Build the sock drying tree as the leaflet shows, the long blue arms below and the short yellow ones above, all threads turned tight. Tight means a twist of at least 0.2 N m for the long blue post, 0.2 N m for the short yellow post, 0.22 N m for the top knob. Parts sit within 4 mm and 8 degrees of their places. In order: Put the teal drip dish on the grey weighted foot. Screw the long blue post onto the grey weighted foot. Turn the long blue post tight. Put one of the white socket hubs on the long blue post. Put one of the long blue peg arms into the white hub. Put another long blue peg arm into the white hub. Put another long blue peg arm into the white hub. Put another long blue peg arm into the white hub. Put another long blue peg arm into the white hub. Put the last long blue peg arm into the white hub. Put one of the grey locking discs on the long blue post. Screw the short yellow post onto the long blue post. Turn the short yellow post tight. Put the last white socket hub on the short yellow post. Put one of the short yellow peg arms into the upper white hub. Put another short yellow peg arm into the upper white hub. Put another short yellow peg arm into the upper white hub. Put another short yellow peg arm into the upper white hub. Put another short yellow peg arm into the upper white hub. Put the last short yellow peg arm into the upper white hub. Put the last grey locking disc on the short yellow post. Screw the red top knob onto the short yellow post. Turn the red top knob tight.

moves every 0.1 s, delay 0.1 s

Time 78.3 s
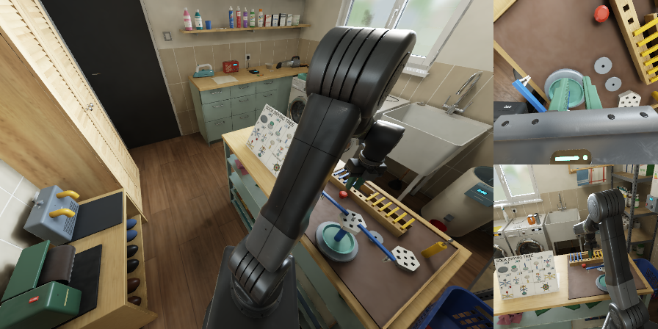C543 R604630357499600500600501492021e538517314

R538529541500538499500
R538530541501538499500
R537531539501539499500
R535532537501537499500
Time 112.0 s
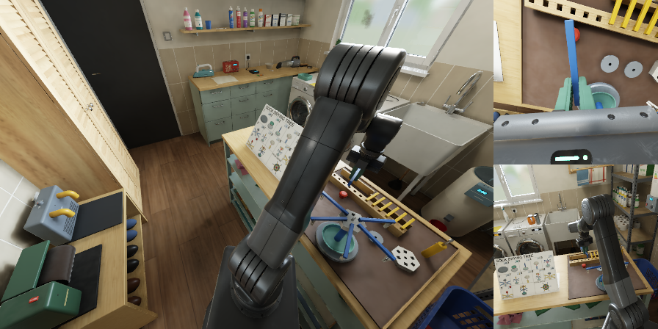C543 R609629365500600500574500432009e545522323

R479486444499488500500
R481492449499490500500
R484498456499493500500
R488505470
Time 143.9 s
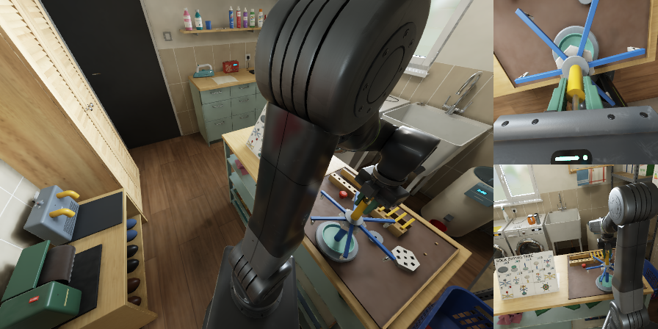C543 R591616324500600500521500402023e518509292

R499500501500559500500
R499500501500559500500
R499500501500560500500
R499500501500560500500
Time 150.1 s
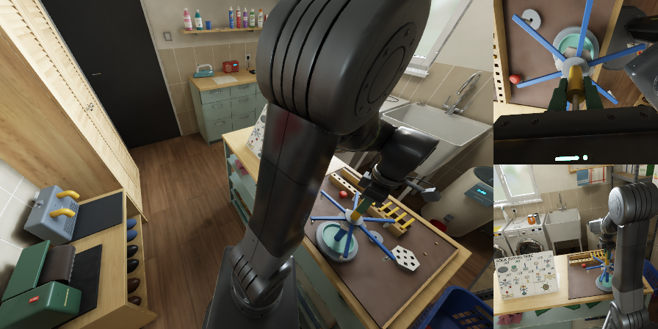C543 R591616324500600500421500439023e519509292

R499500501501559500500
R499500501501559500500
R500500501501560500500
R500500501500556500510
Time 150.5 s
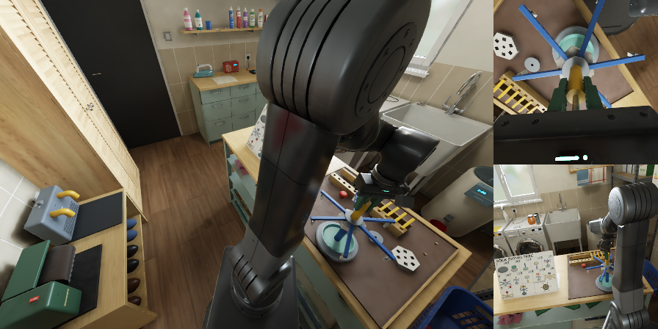C543 R591616324500600500403500524023e519509292

R500500501500535500509
hold
hold
hold
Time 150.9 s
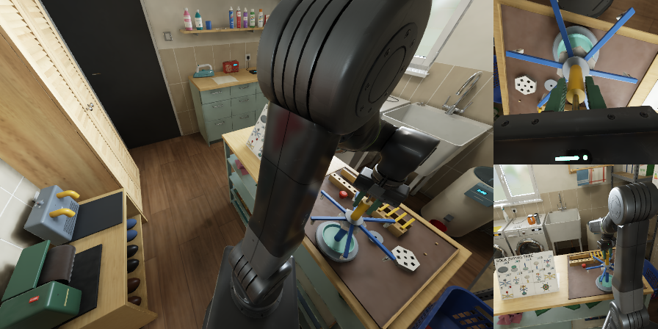C543 R591616324500600500429500570033e519509292

hold
hold
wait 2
R499499500500475500500
R499499500500450500500
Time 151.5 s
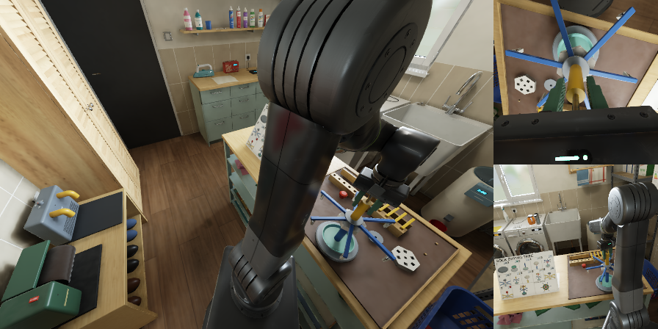C543 R591616324500600500428500570032e519509292

R499500500501442500500
R499500500501441500500
R499500500500440500500
R499500500500440499500
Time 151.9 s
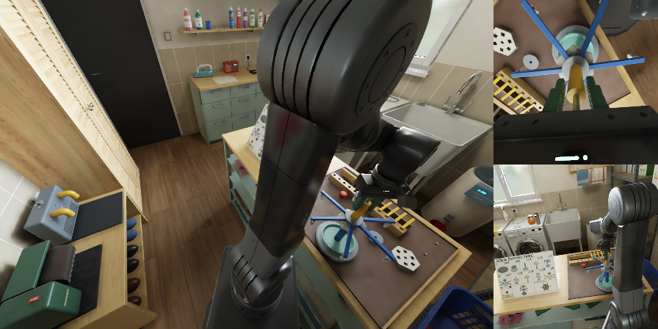C543 R591616324500600500400500496032e519509292

R499500500500441500500
R499499500500441500500
R499499500500441500500
R499500500500441500500
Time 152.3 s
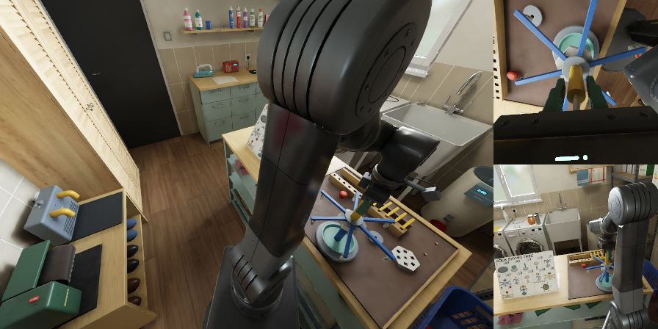C543 R591616324500600500441500419032e519509292

R499500500500440500500
R499500500500440500500
R499499500500441500500
R500500500500441500500
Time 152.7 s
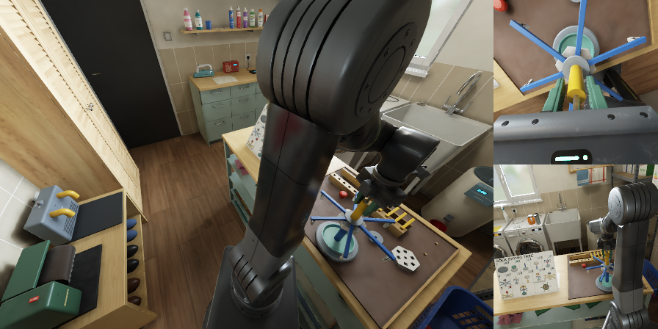C543 R591616324500600500527500404032e519509292

R500500500500440500500
R499500500500440500500
R499499500500441500500
R499499500500441500500
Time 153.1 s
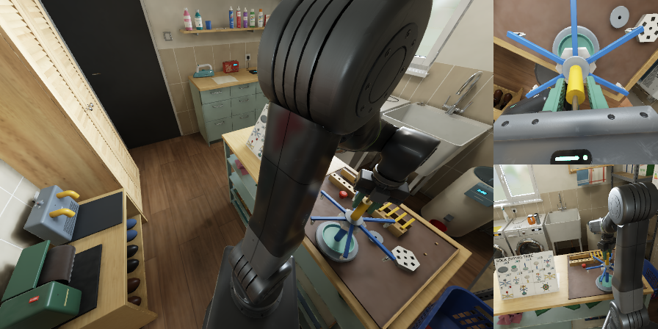C543 R591616324500600500592500461032e519509292

R499500500500441499500
R499500500500440499500
R499499500500440500500
R499499500500445500485
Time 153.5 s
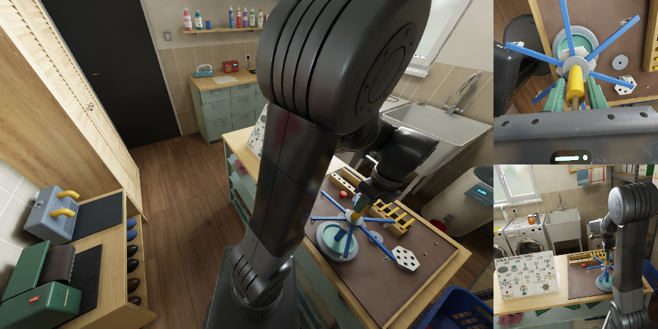C543 R591616324500600500588500548032e519509292

R499500500500466500500
R499500500500488500500
hold
hold
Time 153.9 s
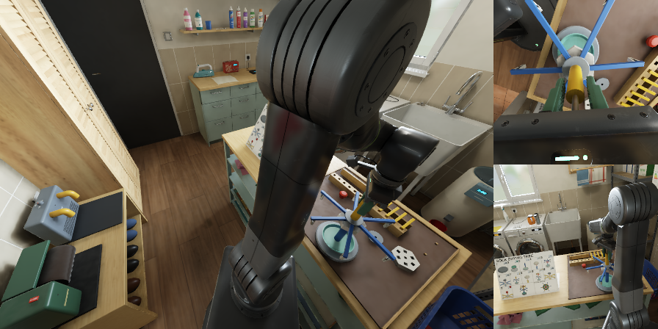C543 R591616324500600500551500586032e519509292

hold
R500500500500504500500
R500500500500525500500
R500500500500548500490
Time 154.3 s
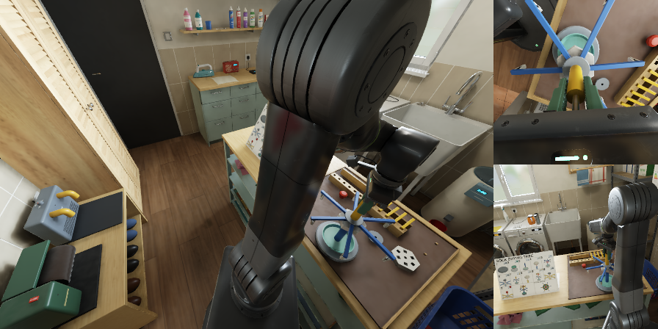C543 R591616324500600500553500585024e519509292

R500500500500558500500
R500500500500559500500
R500500500500559500500
R499500500500559500500
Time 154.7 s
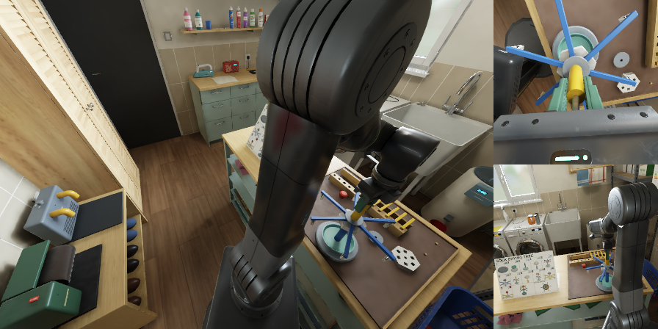C543 R591616324500600500598500521023e519509292

R499500500500559500500
R499500500500560500500
R499500500500560500500
R499500500500559500500
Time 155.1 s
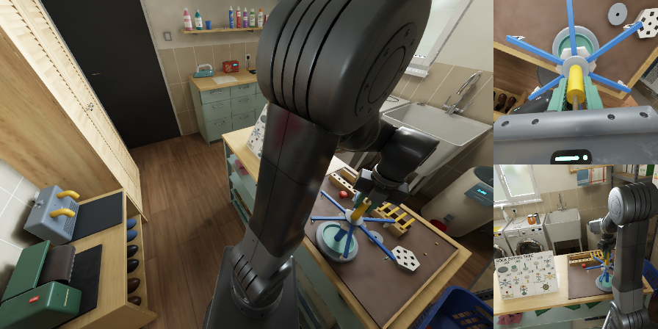C543 R591616324500600500577500437023e519509292

R499500500500559500500
R499500500500560500500
R499500500500560500500
R499500501500560500500
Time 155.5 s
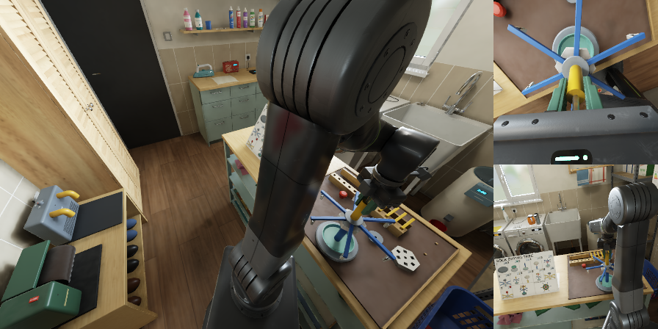C543 R591617324500600500499500400023e519509292

R499500501500559500500
R499500501500559500500
R499500501500560500500
R499500501500560500500
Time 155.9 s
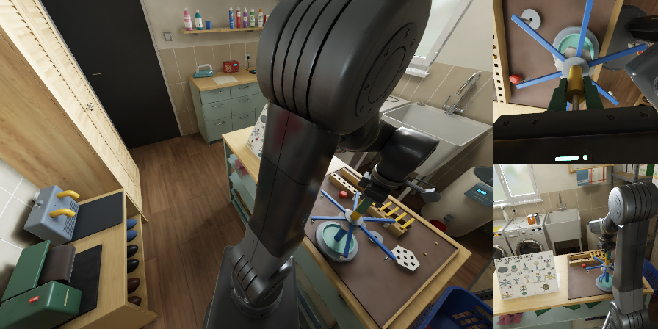C543 R591617324500600500421500439023e519509292

R499500501500559500500
R499500501500557500500
R500500501500547500500
R500500501500536500500
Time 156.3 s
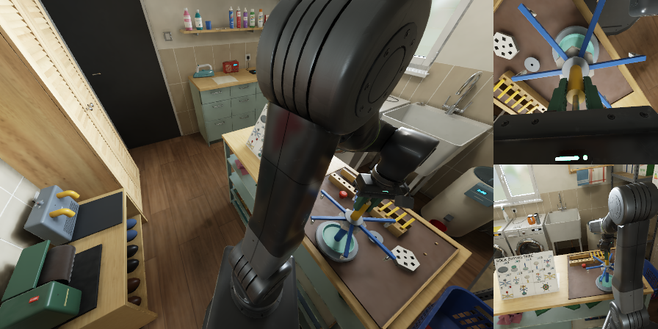C543 R591617324500600500403500522023e519509292

R500500501500532500500
R500500501500529500500
R499500500500518500500
hold
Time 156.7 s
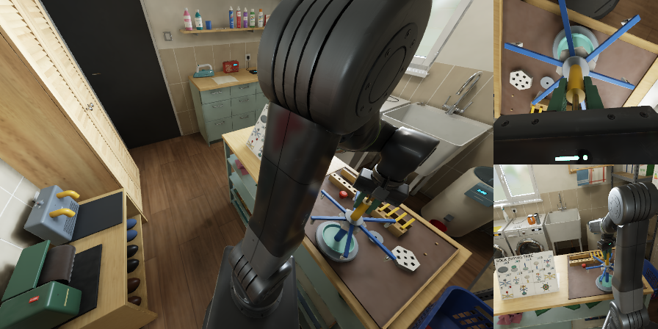C543 R591617324500600500425500566024e519509292

hold
R499500500500501500511
hold
hold
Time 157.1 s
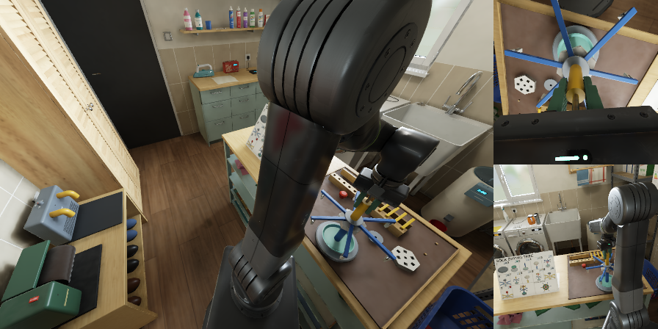C543 R591617324500600500428500570023e519509292

hold
R499497500
R499485500
R499470500
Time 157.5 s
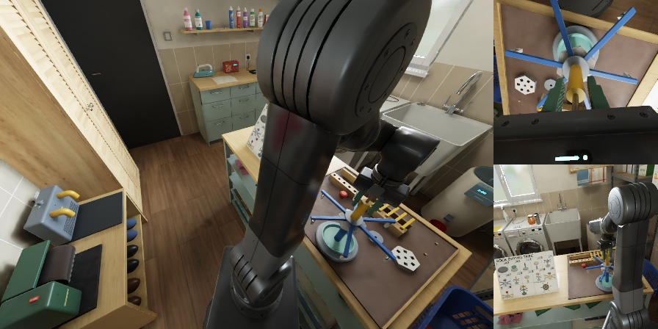C543 R591616324500600500429500570034e519509292

R500455500
R502445499
R509442497
R518445494500500500540
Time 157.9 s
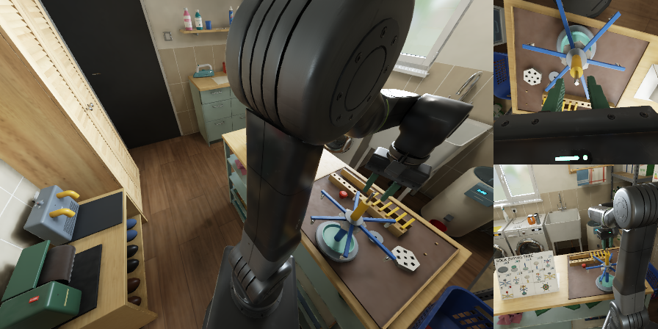C543 R592595324500600500429500570034e512508288

R532455490500500500540
R545469487500499500540
R553491485500492501540
R554510484500484500531
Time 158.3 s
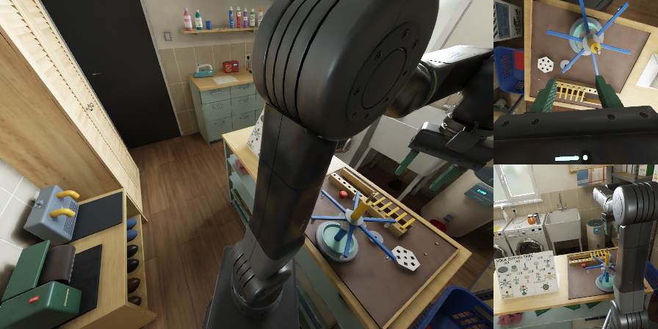C543 R608578319500600501427500569070e518509290

R547524485499473500500
R539530487499463499500
R531534490500458499500
R526535492500457499500
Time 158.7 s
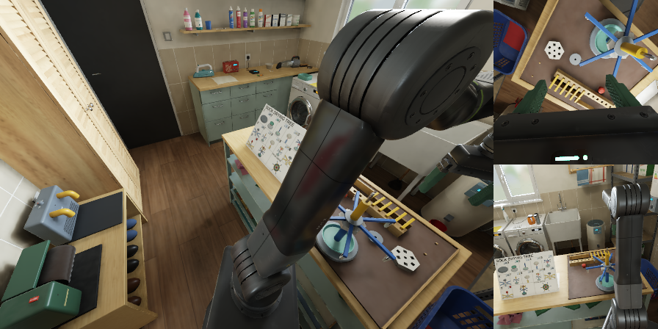C543 R627588313500600500405500530091e536512296

R522537493500457499500
R520538494500457499500
R517539494500457500500
R515539495500457500500
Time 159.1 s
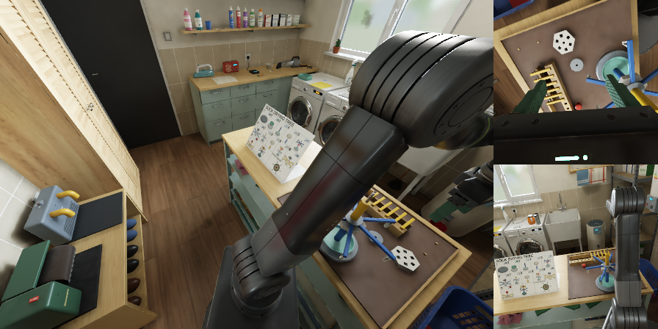C543 R637605310500600500406500466091e548517298

R513540496500457499500
R511541496500457499500
R509541497500458500500
R508541497500458500500
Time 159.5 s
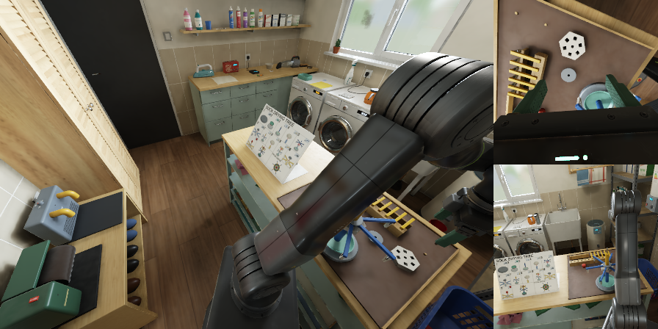C543 R643623308500600500446500416091e559522300

R507542498500457499500
R506543498500457499500
R505545498500458500500
R504547498500460500500
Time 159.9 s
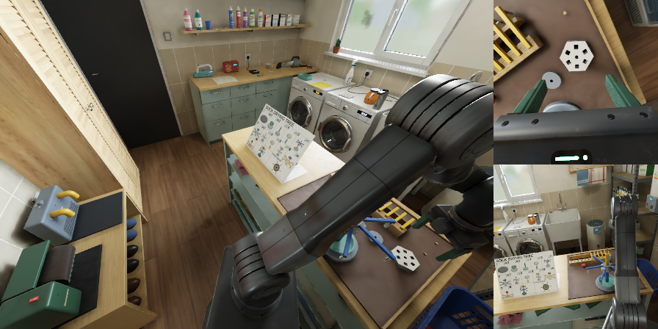C543 R646642307500600500508500400091e569529302

R502546499500470499500
R500542500500481499500
R500532500500491500500
R500522500500497500500
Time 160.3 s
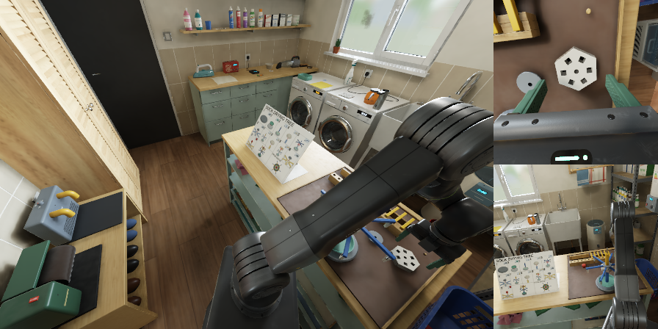C543 R647662307500600500546500411091e579538305

R499510499
hold
R499499500
hold
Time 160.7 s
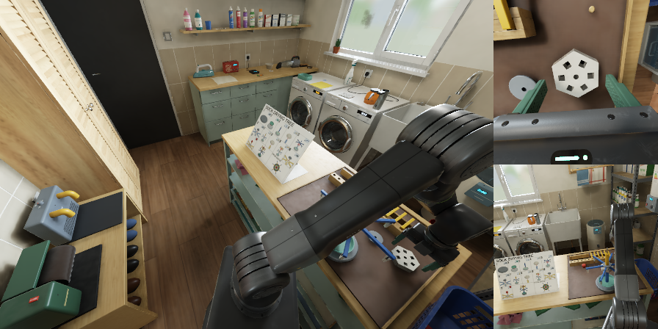C543 R647666307500600500547500412091e582541306

hold
hold
R499507499
R500515499
R500517500
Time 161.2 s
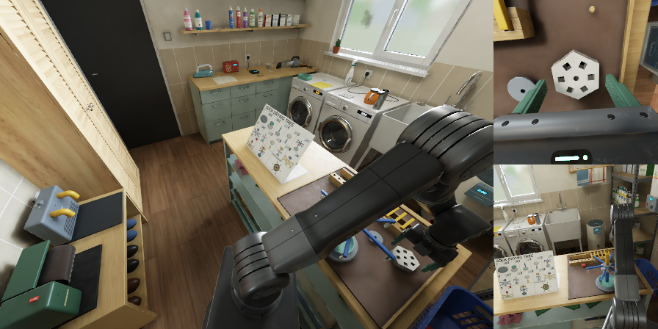C543 R647668307500600500547500412091e583542306

R499514500
R499510500
R499506500
R499503500
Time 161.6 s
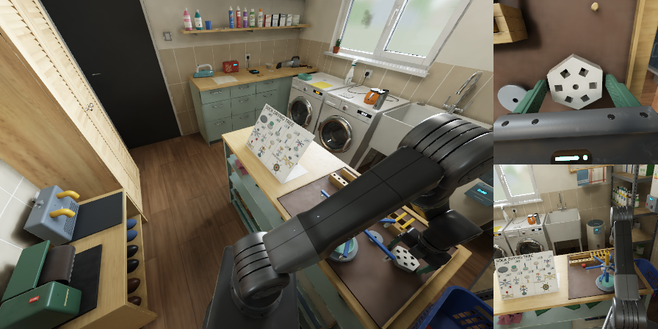C543 R648674307500600500547500412091e586545307

hold
hold
R499499500500500500475
hold
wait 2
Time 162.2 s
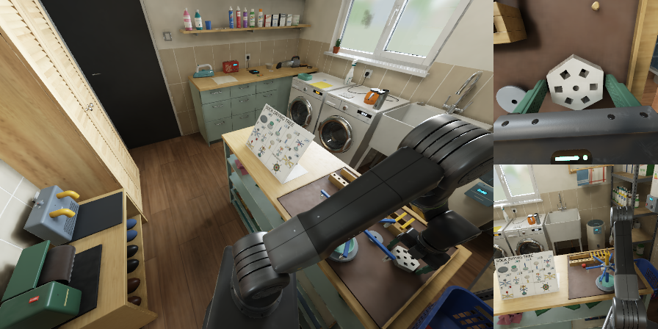C543 R647675307500600500547500412091e587546307

hold
hold
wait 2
R499485500
R498468500
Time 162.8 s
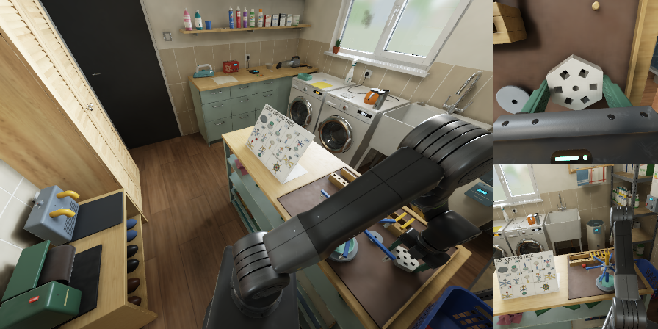C543 R647675307500600500547500412075e587546307

R495451501
R492442502
R488439503
R484440504
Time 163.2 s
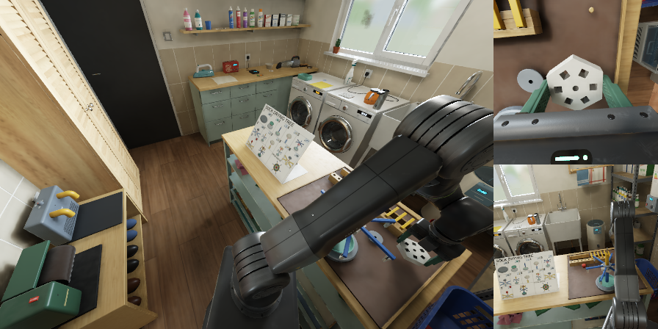C543 R646656307500600500547500412075e576535305

R479441505
R476442507
R472444509
R469446509
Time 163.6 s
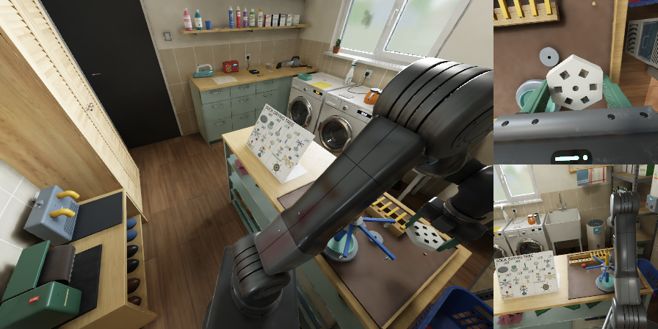C543 R638630310500600500547500412075e559523301

R465449510
R462451511
R459454513
R456457514
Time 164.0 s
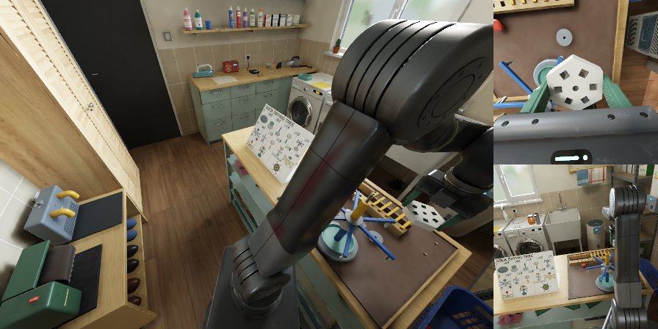C543 R623607314500600500547500411075e539514297

R452462514
R450468515
R453482514
R459497513
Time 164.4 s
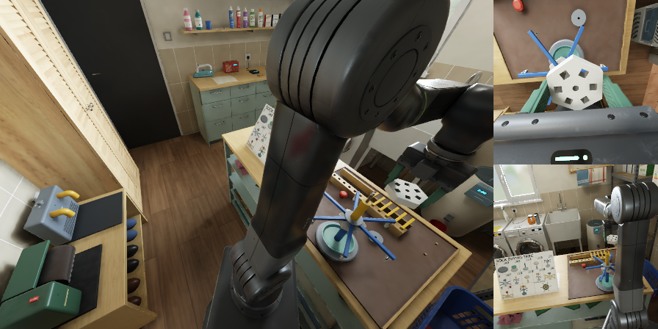C543 R604591320501600500547500411075e519509291

R473509509
R487514505
R495511502
hold
